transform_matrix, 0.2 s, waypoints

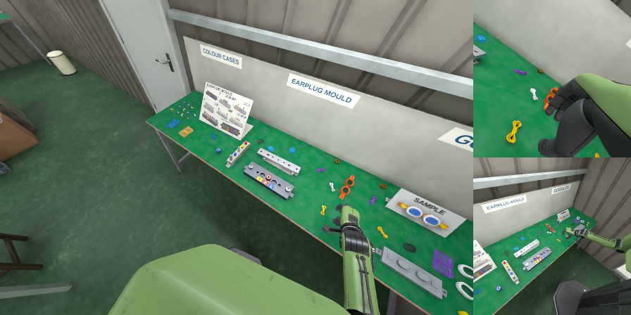R 480 -312 104, 29 -6 -96, 93 -20 29, 37, tips 15 21 124, 24 73 125, 6 73 125, -10 40 66. Base. Camera 117 28 832, 54 23 -81, 39 -92 0
matrix: 0.212 0.934 0.287 0.480 0.977 -0.203 -0.060 -0.312 0.002 0.293 -0.956 0.104; gripper: 0.037; thumb: 0.015 0.021 0.124; index: 0.024 0.073 0.125; middle: 0.006 0.073 0.125; ring: -0.010 0.040 0.066
base: 0.000 0.000 0.000

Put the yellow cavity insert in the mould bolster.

matrix: 0.327 0.926 0.191 0.476 0.945 -0.321 -0.065 -0.339 0.001 0.201 -0.980 0.099
